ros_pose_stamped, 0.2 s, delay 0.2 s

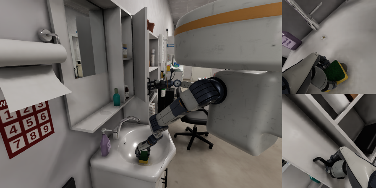R 613 86 1166, 8 99 -11, 100 -8 -1, 0, tips 15 40 124, 21 51 126, 4 48 125, -13 52 121, -28 55 109. L 478 209 671, 1 0 -100, -69 -73 0, 49, tips 15 -11 125, 21 -75 126, 4 -75 126, -13 -73 122, -28 -72 110. Camera -251 609 1375, 85 -45 -27, -48 -88 -2
right_pose: {position: {x: 0.6135, y: 0.0862, z: 1.1659}, orientation: {x: -0.550, y: -0.504, z: -0.487, w: 0.454}}
right_gripper: {position: 0.0000}
right_thumb: {thumb_x: 0.0149, thumb_y: 0.0398, thumb_z: 0.1238}
right_index: {index_x: 0.0213, index_y: 0.0510, index_z: 0.1258}
right_middle: {middle_x: 0.0040, middle_y: 0.0482, middle_z: 0.1246}
right_ring: {ring_x: -0.0128, ring_y: 0.0516, ring_z: 0.1208}
right_little: {little_x: -0.0280, little_y: 0.0548, little_z: 0.1090}
left_pose: {position: {x: 0.4780, y: 0.2087, z: 0.6714}, orientation: {x: 0.929, y: -0.370, z: 0.004, w: 0.000}}
left_gripper: {position: 0.0493}
left_thumb: {thumb_x: 0.0152, thumb_y: -0.0108, thumb_z: 0.1250}
left_index: {index_x: 0.0206, index_y: -0.0751, index_z: 0.1257}
left_middle: {middle_x: 0.0036, middle_y: -0.0750, middle_z: 0.1255}
left_ring: {ring_x: -0.0128, ring_y: -0.0729, ring_z: 0.1225}
left_little: {little_x: -0.0281, little_y: -0.0718, little_z: 0.1103}

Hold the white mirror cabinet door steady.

right_pose: {position: {x: 0.6119, y: 0.0866, z: 1.1658}, orientation: {x: -0.550, y: -0.505, z: -0.488, w: 0.453}}
right_thumb: {thumb_x: 0.0159, thumb_y: 0.0495, thumb_z: 0.1205}
right_index: {index_x: 0.0202, index_y: 0.0433, index_z: 0.1232}
right_middle: {middle_x: 0.0041, middle_y: 0.0480, middle_z: 0.1242}
right_ring: {ring_x: -0.0127, ring_y: 0.0519, ring_z: 0.1211}
right_little: {little_x: -0.0280, little_y: 0.0546, little_z: 0.1090}
left_pose: {position: {x: 0.4777, y: 0.2088, z: 0.6710}, orientation: {x: 0.929, y: -0.370, z: 0.005, w: 0.000}}
left_gripper: {position: 0.0700}
left_thumb: {thumb_x: 0.0149, thumb_y: -0.0042, thumb_z: 0.1239}
left_index: {index_x: 0.0206, index_y: -0.0894, index_z: 0.1252}
left_middle: {middle_x: 0.0036, middle_y: -0.0888, middle_z: 0.1250}
left_ring: {ring_x: -0.0127, ring_y: -0.0903, ring_z: 0.1217}
left_little: {little_x: -0.0280, little_y: -0.0901, little_z: 0.1088}
